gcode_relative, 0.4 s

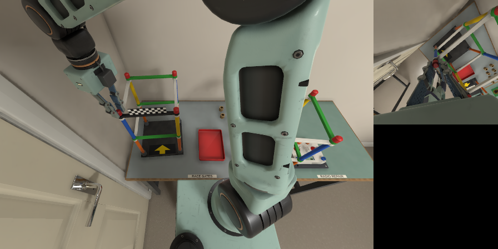R 307 371 405, -1 0 -100, 92 -38 -1, 19. Base. Head 0 57. Camera -10 135 807, 54 0 -84, 0 -100 0

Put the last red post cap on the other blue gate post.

G91 G1 X-0.1 Y-0.1 Z-2.3 A0.0 B0.0 C0.0 S13.0
